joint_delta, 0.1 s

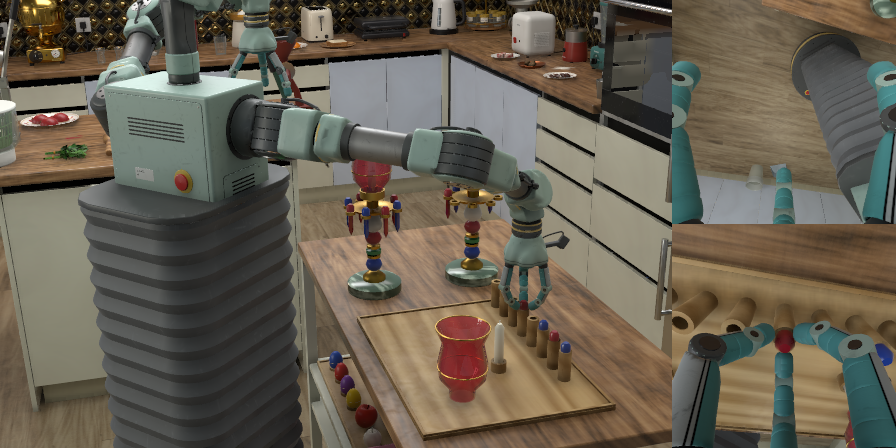R joints 71 88 -98 90 -112 74 -44, 333 -603 84, 0 0 -100, -90 -43 0, 21, tips 0 -18 147, 16 9 147, -16 9 147. L joints 117 33 -86 103 -109 127 -61, 432 135 449, 0 0 -100, 0 -100 0, 142, tips 0 82 147, 71 -41 147, -71 -41 147. Torso joints 494. Base. Camera -1266 -1237 883, 77 53 -34, 55 -83 -4

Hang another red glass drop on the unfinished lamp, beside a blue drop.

R499499500498501498499480t500505500i495497500m504498500 B500500500
